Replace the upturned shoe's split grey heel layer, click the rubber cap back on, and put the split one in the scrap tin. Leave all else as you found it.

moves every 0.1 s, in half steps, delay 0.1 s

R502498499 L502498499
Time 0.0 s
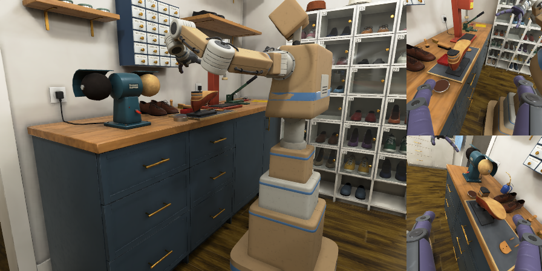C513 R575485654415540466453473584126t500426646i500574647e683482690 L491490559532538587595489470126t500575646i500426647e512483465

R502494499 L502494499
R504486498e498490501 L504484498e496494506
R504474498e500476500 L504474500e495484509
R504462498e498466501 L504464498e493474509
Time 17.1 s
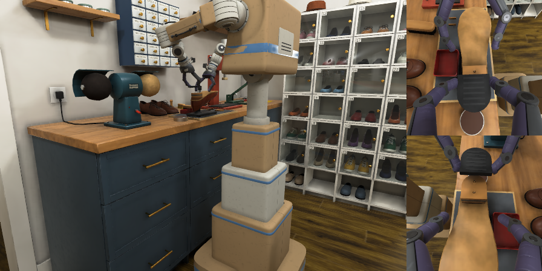C513 R497516649464579451419500558081t500451645i500549646e575456684 L483510629533582547582500442047t500531646i500468646e458455541

R468496450 L456486433
R472498455504500498500 L461488439
R481498466 L472492455e483488465
R488496475501500498500i500499500 L482494469e488484475
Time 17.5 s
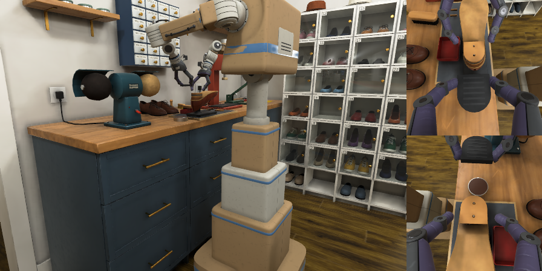C513 R491515640466581453419500558068t500457646i500542647e568457681 L475508617533582547582500442047t500531646i500468646e453455531

L493494486
R501498496
hold
L504498498
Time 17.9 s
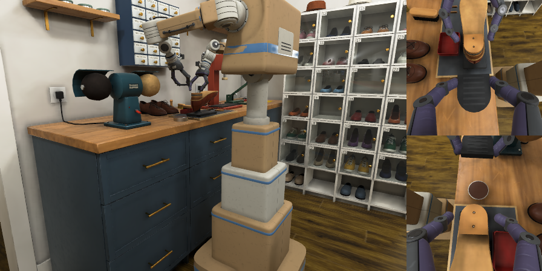C513 R489515637467582453419500558068t500457646i500542647e565456679 L472507613533582547582500442047t500531646i500468646e452453527

hold
hold
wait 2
R503498499 L503498499
hold
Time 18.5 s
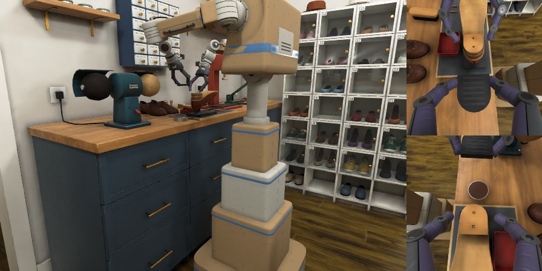C513 R489515637467582453419500558068t500457646i500542647e565456679 L472507613533582547582500442047t500531646i500468646e452453527

hold
hold
R503504499
R504512501502500501500
R503520499
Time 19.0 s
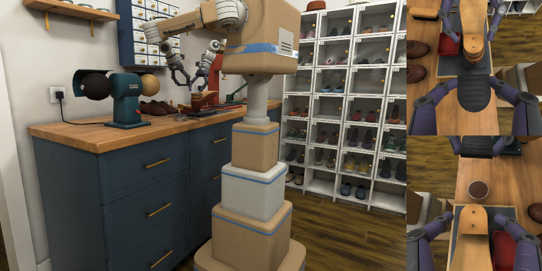C513 R489516637467582453419500558068t500457646i500542647e565457679 L472507613533582547582500442047t500531646i500468646e452453527

R504524498
R504522498
R503516499
R501508498e494496498
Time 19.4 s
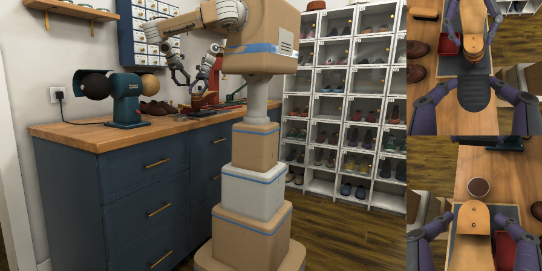C513 R489521637467582453419500558068t500458646i500542647e566459679 L472507613533582547582500442047t500531646i500468646e452453527

hold
hold
hold
Rt500505500i500495500
hold
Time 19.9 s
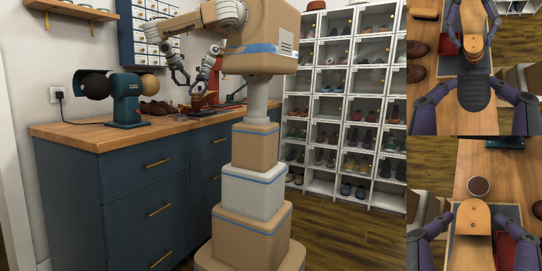C513 R489522637467582453419500558068t500458646i500542647e566459679 L472507613533582547582500442047t500531646i500468646e452453527

Rt500505500i500495500
Rt500505500i500495500
Rt500505500i500495500
Rt500505500i500495500
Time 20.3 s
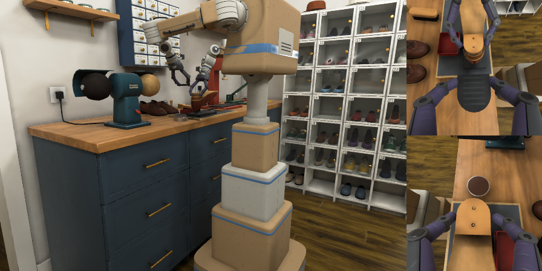C513 R489522638467582453419500558055t500464646i500536647e566459679 L472507613533582547582500442047t500531646i500468646e452453527

Rt500501500i500495500
Rt500501500i500499500
Rt500509498i500487497
Rt500518495i500475493
R504496498t500525492i500467488
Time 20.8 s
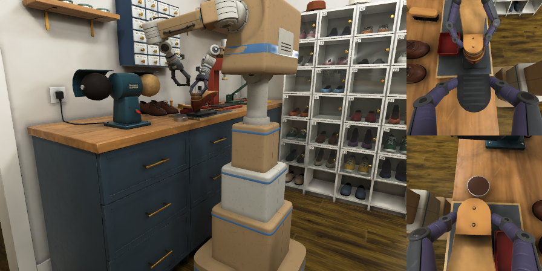C513 R489522638467582453419500558051t500466646i500533647e566459679 L472507613533582547582500442047t500531646i500468646e452453527

R504488498i500468489
R501478498i500467488
R501470498
R503468499
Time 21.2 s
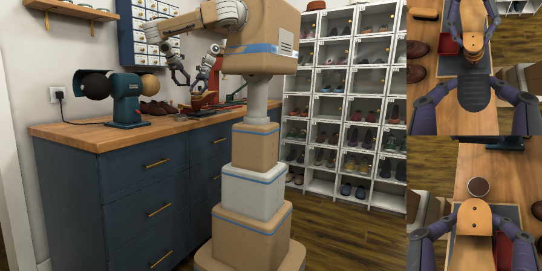C513 R489520637466582453419500558047t500468645i500532646e566458679 L472507613533582547582500442047t500531646i500468646e452453527

R511466509
R519466522
R533476541
R547490557
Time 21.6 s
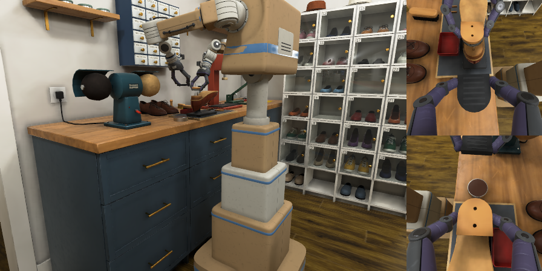C513 R491514640466582454419499558047t500468645i500532646e568455681 L472507613533582547582500442047t500531646i500468646e452453527

R551498564
R552498567
R550498566
R547498560e535476516
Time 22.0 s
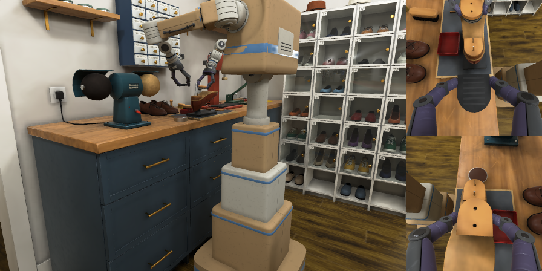C513 R501513654466582454419499558047t500468645i500532646e579453686 L472507613533582547582500442047t500531646i500468646e452453527

R541500551e527474513
R531504540e517486507
R518510519
R505510503
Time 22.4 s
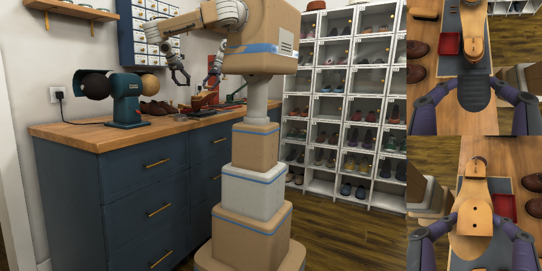C513 R510514666466582453419500558047t500468645i500532646e587450689 L472507613533582547582500442047t500531646i500468646e452453527

R501506496501500498500
R501500496
hold
hold
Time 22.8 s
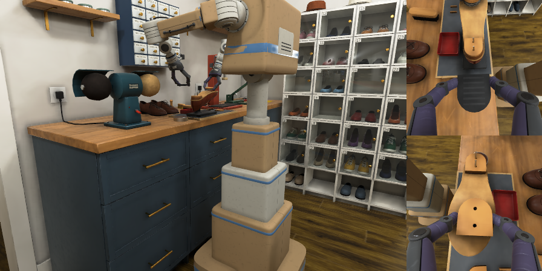C513 R510516667467582454419500558047t500468645i500532646e587450689 L472507613533582547582500442047t500531646i500468646e452453527

hold
hold
R501496496
R499496494
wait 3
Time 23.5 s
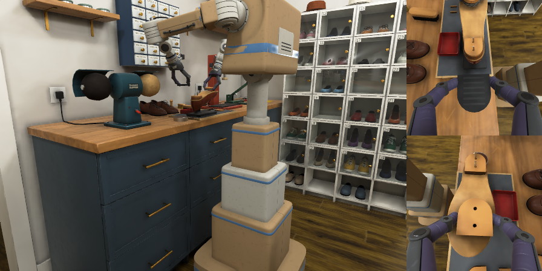C513 R510516667467582454419500558047t500468645i500532646e586450689 L472507613533582547582500442047t500531646i500468646e452453527

Rt500515497i500471492
Rt500506502i500486500
Rt500483506i500509504
Rt500466502i500532502
Rt500464498i500539499
Rt500473495
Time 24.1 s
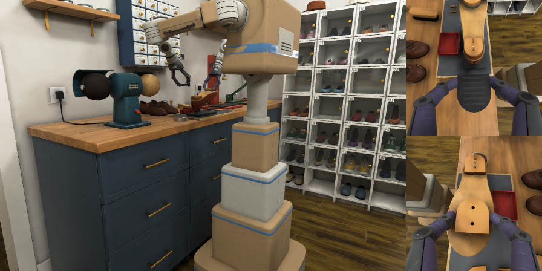C513 R510515667467582453419500558069t500454651i500539650e586450689 L472507613533582547582500442047t500531646i500468646e452453527

Rt500488496i500519496
Rt500497499
Rt500499500
Rt500499500
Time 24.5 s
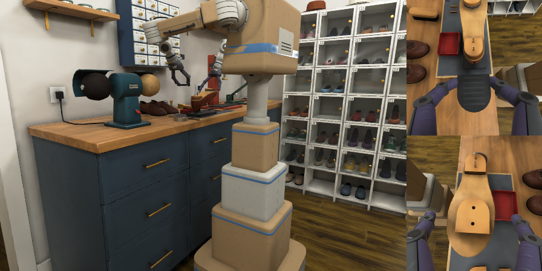C513 R510516667467582454419500558126t500427646i500572647e586450689 L472507613533582547582500442047t500531646i500468646e452453527

hold
R502492497t500511500i500488500
R502480497t500512500
R506476506503492499500t500511500i500489500
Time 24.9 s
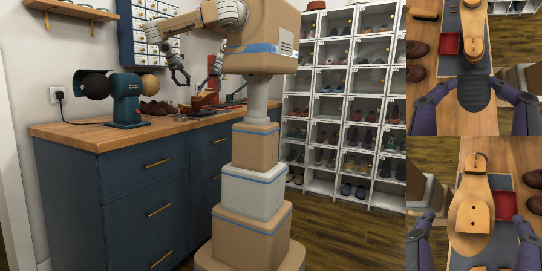C513 R510515667467582454419500558126t500428647i500572647e586450689 L472507613533582547582500442047t500531646i500468646e452453527

R515480522507480497500t500507499i500490499e472462496
R522498536512464493500t500506500i500489500e444446487
R524516547517448492500t500505500i500489500e413442472
R525528552522440493500t500506500i500488500e400444459
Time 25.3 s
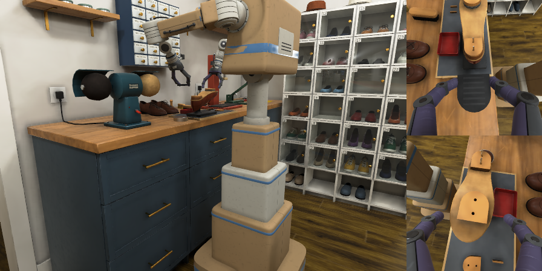C513 R513513672476585453411500545098t500442646i500556647e581443688 L472507613533582547582500442047t500531646i500468646e452453527

R528534556528436494500t500507500i500488496
R529538555530432498500t500508500i500488492
R529544547529432500500t500508500i500494494
R530552546528430504500t500508497i500496494
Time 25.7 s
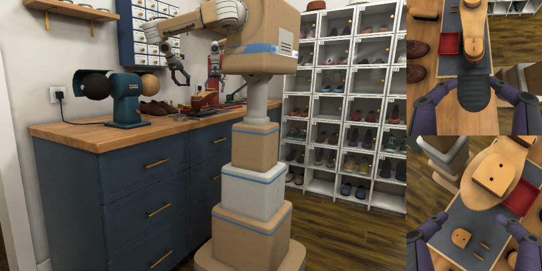C513 R519521684499593462400499500075t500449646i500541643e564435681 L472507613533582547582500442047t500531646i500468646e452453527

R529558543526430508500t500508494i500499497e486524493
R530560539527430510500t500508491e506532509
R530560539526430512500t500503502i500493498e523534515
R526556534522436514500t500498502i500500499e532528521
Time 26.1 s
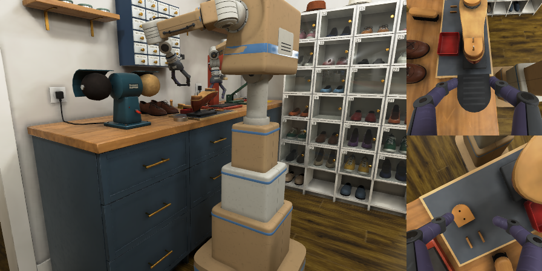C513 R525533695508598483413499450060t500460641i500537638e562439679 L472507613533582547582500442047t500531646i500468646e452453527

R519554522516444515500t500502499i500499500e538532518
R510542511513458513500t500507497i500494499e527530513
R505532503508474510500t500501497i500502501
R502518497504486505500t500499497
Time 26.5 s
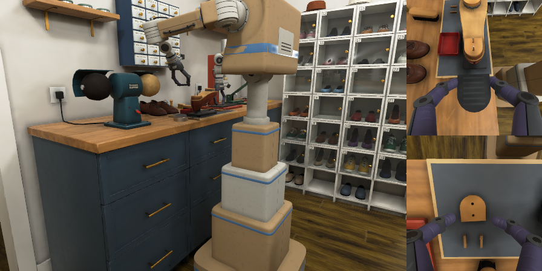C513 R528545701502600498441500419055t500463640i500534637e570445684 L472507613533582547582500442047t500531646i500468646e452453527

hold
R501498496
Rt500500499
hold
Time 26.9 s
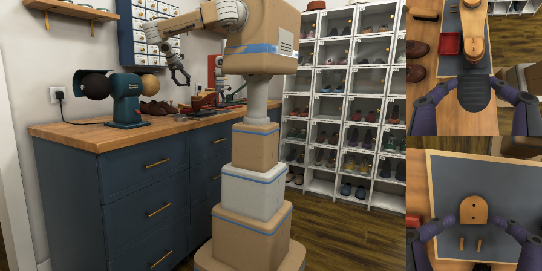C513 R528548702500600500447500415058t500462638i500536638e571446684 L472507613533582547582500442047t500531646i500468646e452453527

R502500497
R502508497
R502516497
R501522496
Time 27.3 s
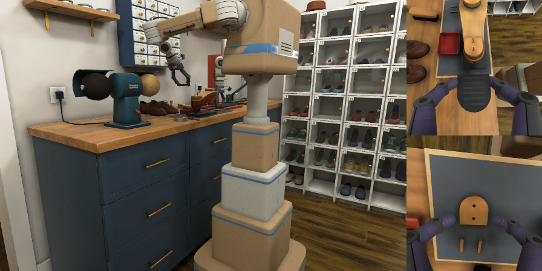C513 R528549702500600500447500415058t500462637i500537638e571447684 L472507613533582547582500442047t500531646i500468646e452453527

R501522496
R501518496
R503510495
R502502497
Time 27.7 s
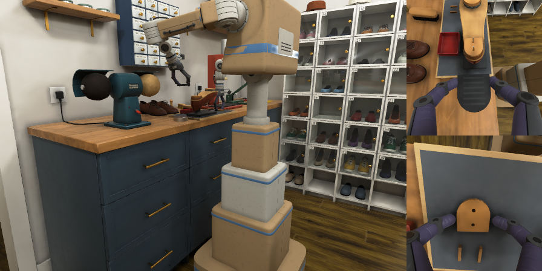C513 R528555701500600500447500415058t500462637i500537638e569451683 L472507613533582547582500442047t500531646i500468646e452453527

hold
Ri500501500
hold
Rt500504495i500495493
Rt500505494
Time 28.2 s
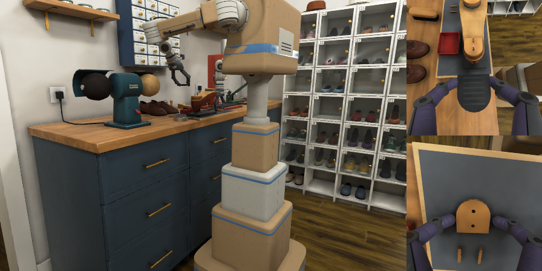C513 R528555701500600500447500416058t500462637i500537637e569451683 L472507613533582547582500442047t500531646i500468646e452453527

Rt500505494i500495494
Rt500502498i500501500
Rt500501504i500495500
hold
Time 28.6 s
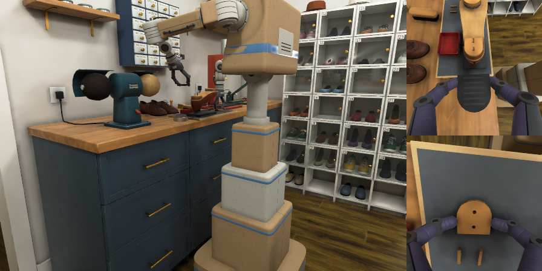C513 R528555701500600500447500415049t500467630i500532631e569452683 L472507613533582547582500442047t500531646i500468646e452453527

Rt500502502i500494498
Rt500504498i500495497
Rt500505497i500494498
Rt500505496
hold
R502492497
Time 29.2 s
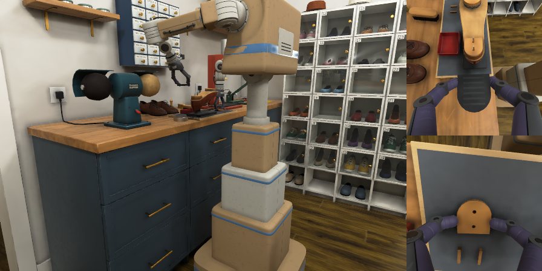C513 R528555701500600500447500415046t500468631i500531631e569452683 L472507613533582547582500442047t500531646i500468646e452453527

R502484497
R502468497500504500500
R501450496500508500500t500504498i500493498
R498430492500518500500t500505498i500492498
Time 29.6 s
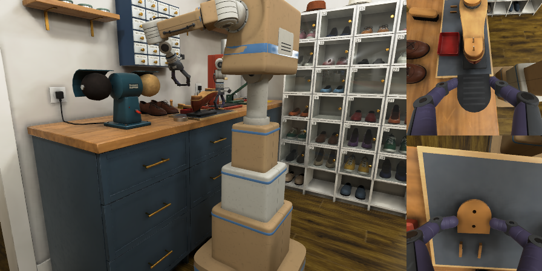C513 R528551701500600500445500417046t500468631i500531631e570449683 L472507613533582547582500442047t500531646i500468646e452453527

R497410486500530500500i500491497
R495398482500538500500
R493392481498542499500t500507498i500489497e501440498
R493392481498544499500t500507497i500488496
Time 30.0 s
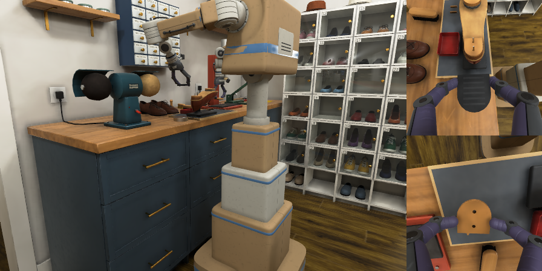C513 R527532699499600501427500431046t500468631i500530631e575439686 L472507613533582547582500442047t500531646i500468646e452453527

R492392480498544499500e495434490
R485398469498544499500t500509496i500486495e486428481
R473412449499544497500e471434471
R462440430499542497500t500510496i500485494e457454467
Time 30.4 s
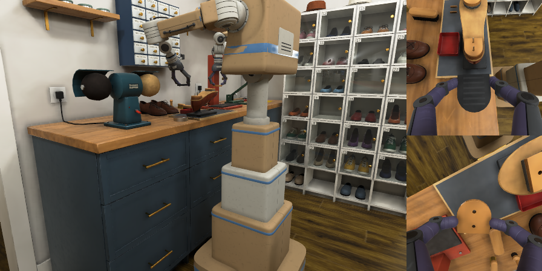C513 R524510694499600500409499459046t500468631i500530631e575424685 L472507613533582547582500442047t500531646i500468646e452453527

R450470415500544500500e446474465
R446494407500544500500t500511496i500483494e440492463
R444502406498544499500e435498457 Lt500470489i500545479
R446504407497542501500e434502455
